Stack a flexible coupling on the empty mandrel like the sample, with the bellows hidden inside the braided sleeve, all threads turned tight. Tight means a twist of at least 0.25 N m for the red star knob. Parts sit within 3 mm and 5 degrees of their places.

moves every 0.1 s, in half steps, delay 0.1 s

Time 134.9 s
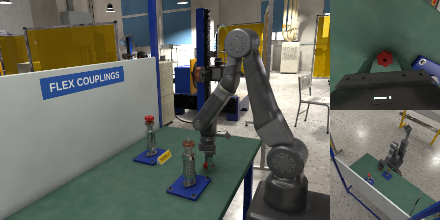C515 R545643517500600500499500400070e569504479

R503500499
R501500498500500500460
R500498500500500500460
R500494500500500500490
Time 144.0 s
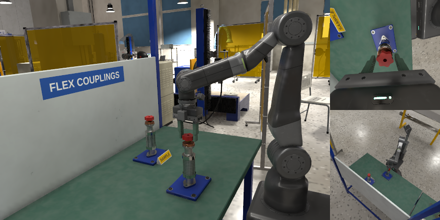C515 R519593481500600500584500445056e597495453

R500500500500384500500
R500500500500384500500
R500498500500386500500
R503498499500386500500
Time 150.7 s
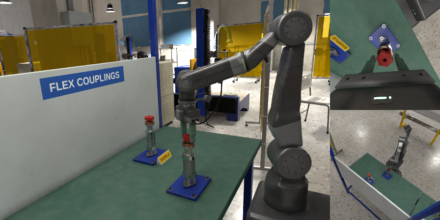C515 R519593481500600500552500415056e597495453

R502500501500384500500
R500500500500384500500
R500500500500384500500
R502500501500384500500
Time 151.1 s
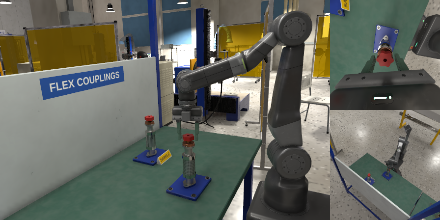C515 R519594481500600500599500487056e597495453

R502498501500384500500
R500498500500384500500
R500500500500384500500
R500500500500392500460
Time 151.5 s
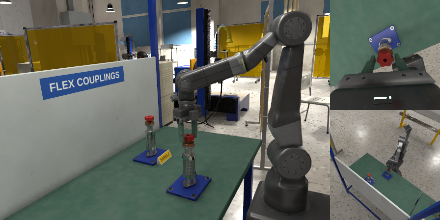C515 R519593481501600500572500569056e597495453

R503500499499430502460
R503500499499470502460
R502500501500492500500
hold
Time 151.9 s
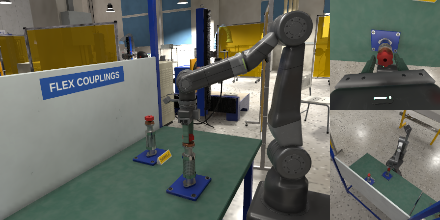C515 R519594481500600500536500593045e598495453

R500500500500500500490
R500500500500500500490
R500500500500500500490
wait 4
R500500500500550500500
R500500500500600500500
R500500500500614500500
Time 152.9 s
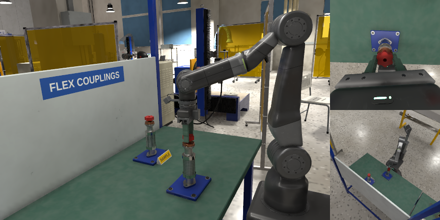C515 R519594481500600500550500587044e597495453

R500500500500614500500
R500500500500616500500
R500500500500616500500
R500500500500616500500
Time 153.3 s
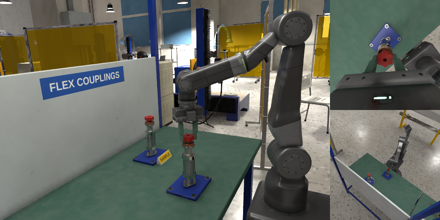C515 R519594481500600500599500517044e597495453

R500500500500618500500
R502500501500618500500
R502500501500616500500
R502500501500616500500
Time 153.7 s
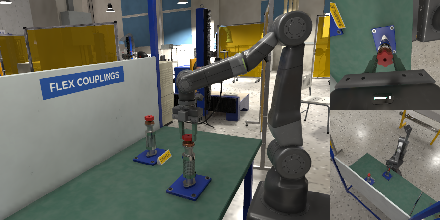C515 R519594481500600500575500433044e597495453

R502500501500616500500
R502500501500616500500
R503500499500616500500
R503500499500616500500
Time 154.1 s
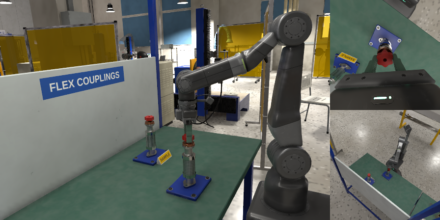C515 R518594481500600500495500400044e597495453

R503500499500616500500
R503500499500616500500
R503500499500616500500
R501500498500616500500
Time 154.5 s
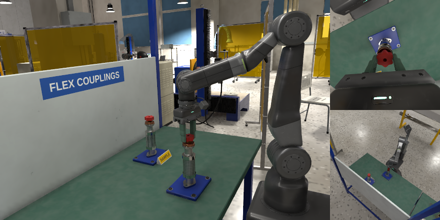C515 R519594481500600500426500432044e597495453

R501500498500616500500
R501500498500616500500
R501500498500616500500
R501500498500616500500
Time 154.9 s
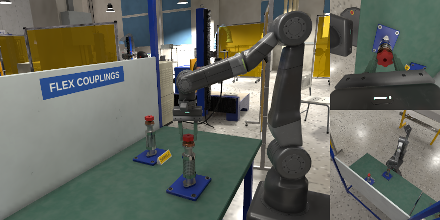C515 R519594481500600500403500525044e597495453

R501500498500616500500
R501500498500616500500
R499500497500610500512
R499500497500572500500
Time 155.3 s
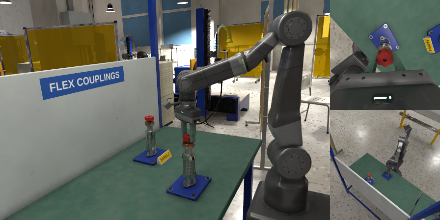C515 R519594481500600500449500586044e597495453

R498500499500530500500
hold
hold
R502498501
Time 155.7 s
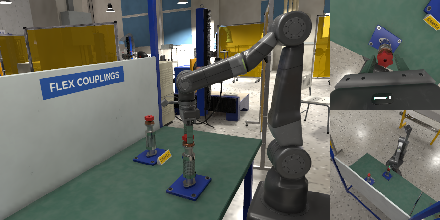C515 R519594481500600500492500600056e597495453

hold
hold
hold
R500500500500452500500
R500500500500402500500
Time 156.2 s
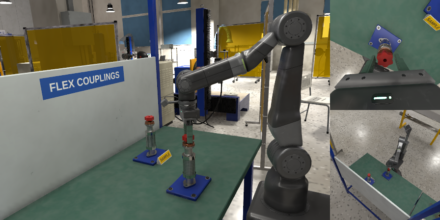C515 R519594481500600500486500599056e597495453

R502500501500384500500
R503500499500384500500
R500500500500384500500
R500498500500384500500
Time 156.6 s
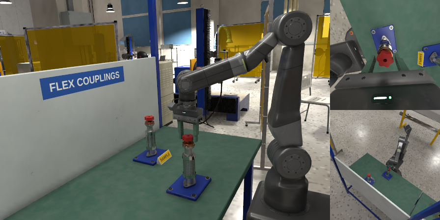C515 R519594481500600500415500553056e597495453

R500498500500384500500
R502500501500384500500
R502500501500384500500
R500500500500384500500
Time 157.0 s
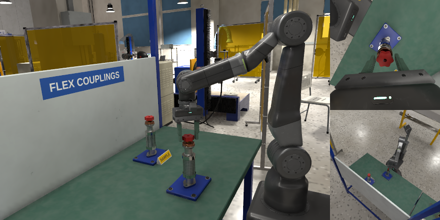C515 R519594481500600500406500467056e597495453

R500500500500384500500
R500500500500384500500
R500500500500384500500
R500500500500384500500
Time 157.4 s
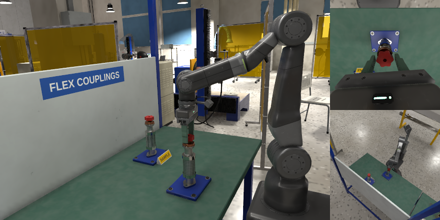C515 R519594481499600500456500410056e597495453

R502498501500384500500
R502498501500384500500
R502500501500384500500
R500500500500384500500
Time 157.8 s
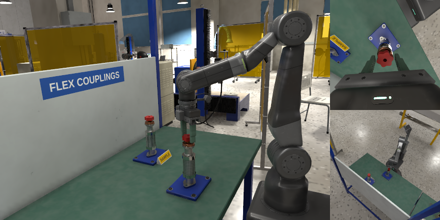C515 R519594481500600499552500415056e597495453

R501500498502386501500
R501500498502386501500
R502498501500384500500
R501498503500384500500
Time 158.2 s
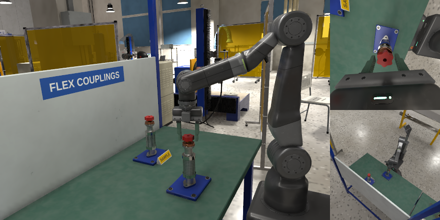C515 R519594480500600500597500475056e597495453

R500500500500384500500
R501500498500384500500
R500500500500384500500
R502500501500392500460
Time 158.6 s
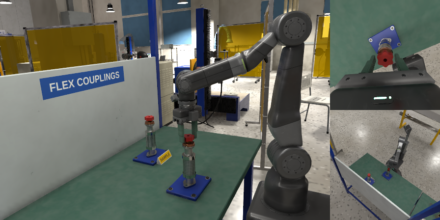C515 R519594481500600500573500569056e597495453

R502500501500430500460
R500498500500470500460
R500498500500492500460
R500498500500498500490
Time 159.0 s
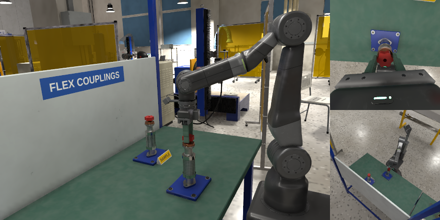C515 R519594481500600500537500593044e597495453

R500498500500500500490
R500498500500500500490
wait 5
R500500500500550500500
R500500500500600500500
R500500500500614500500
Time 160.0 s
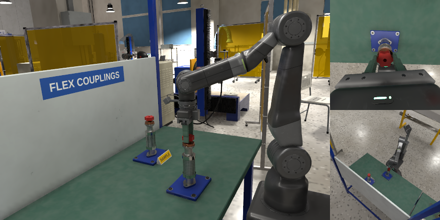C515 R519594481500600500550500587044e597495453

R500500500500616500500
R500500500500616500500
R500500500500616500500
R500500500500616500500
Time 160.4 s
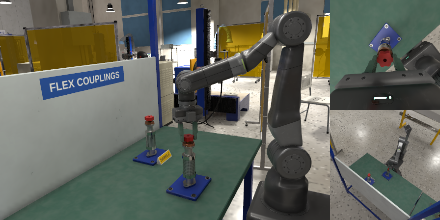C515 R519594481500600500599500517044e597495453

R500500500500616500500
R500500500500616500500
R500500500500616500500
R500500500500616500500
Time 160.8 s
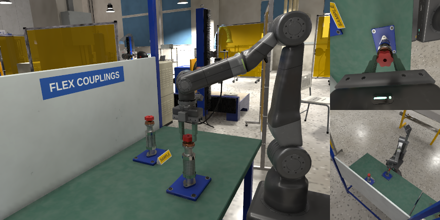C515 R519594481500600500575500434044e597495453

R500500500500616500500
R500500500500616500500
R500500500500616500500
R500500500500616500500
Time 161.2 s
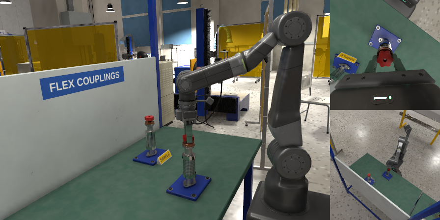C515 R519594481500600500496500400044e597495453

R500500500500618500500
R500500500500618500500
R500500500500616500500
R501500498500616500500
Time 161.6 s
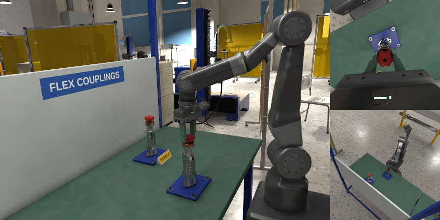C515 R519594481499600500419500441044e597495453

R501500498500616500500
R501500498500616500500
R500500500500616500500
R500500500500616500500
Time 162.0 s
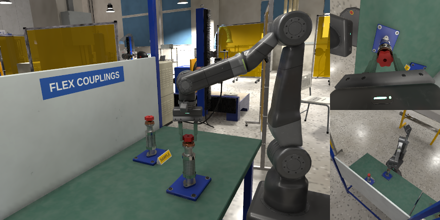C515 R519594481500600500401500515044e597495453

R500500500500616500500
R500500500500616500500
R500500500500608500512
R500500500500570500500
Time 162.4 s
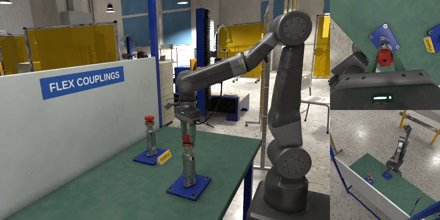C515 R519594481500600501459500591044e597495453

R500500500500530500500
hold
hold
hold
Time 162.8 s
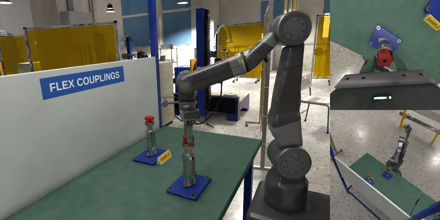C515 R519594481500600500491500600056e597495453

hold
hold
R500498500500452500500
R500498500500404500500
R503500499500390500500
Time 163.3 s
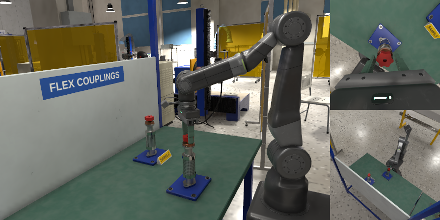C515 R519594481500600501476500597056e597495453

R503500499500388500500
R500500500498388499500
R500500500498388499500
R500500500500386500500
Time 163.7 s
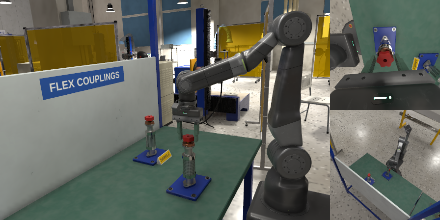C515 R519594481500600500407500536056e597495453

R502498501500386500500
R502498501500388500500
R500500500500388500500
R500500500500388500500
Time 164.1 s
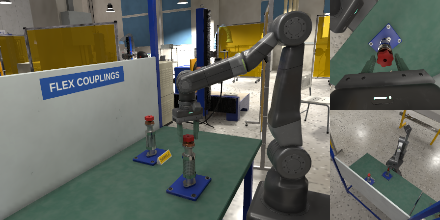C515 R519594481500600500412500452056e597495453

R500500500500388500500
R502500501500388500500
R502500501500388500500
R500498500500388500500
